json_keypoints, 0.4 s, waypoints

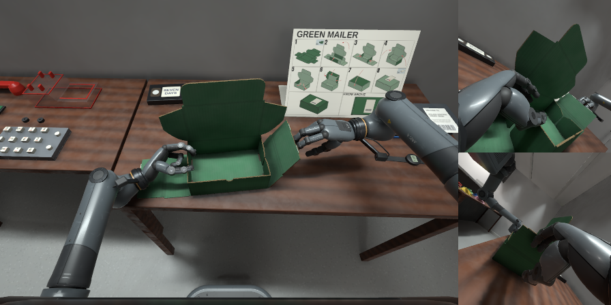R 517 -221 105, -5 69 -72, -6 72 69, 52, tips 17 13 124, 27 81 125, 6 82 125, -13 40 67. L 492 116 82, -1 -99 -12, -98 3 -18, 34, tips 20 -22 124, 26 -72 125, 6 -73 125, -13 -41 65. Base. Head 0 54. Camera 121 -1 637, 58 0 -81, 0 -100 0
{"right": {"points": [522.8, -303.9, 191.0, 519.3, -246.9, 79.5, 514.8, -194.9, 129.6], "thumb": [16.8, 12.5, 123.6], "index": [26.7, 81.1, 124.8], "middle": [5.6, 81.7, 124.7], "ring": [-13.1, 40.3, 66.9]}, "left": {"points": [492.2, 234.7, 96.5, 465.1, 116.4, 76.7, 518.0, 114.9, 86.5], "thumb": [20.4, -22.1, 123.5], "index": [25.8, -72.2, 124.9], "middle": [5.6, -72.7, 124.7], "ring": [-13.2, -40.6, 65.5]}, "base": [0.0, 0.0, 0.000], "head": [0.001, 0.949]}

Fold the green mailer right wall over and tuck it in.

{"right": {"points": [520.7, -278.5, 199.7, 517.2, -219.5, 89.2, 512.8, -168.5, 140.1], "thumb": [16.7, 12.9, 123.6], "index": [26.8, 80.4, 124.8], "middle": [5.6, 81.1, 125.1], "ring": [-13.1, 40.1, 67.4]}, "left": {"points": [492.8, 235.3, 89.9, 464.7, 117.0, 70.5, 518.8, 115.4, 79.7], "thumb": [17.4, -20.9, 123.7], "index": [25.7, -72.3, 124.9], "middle": [5.6, -71.4, 124.3], "ring": [-13.2, -40.6, 64.7]}, "head": [-0.001, 0.950]}
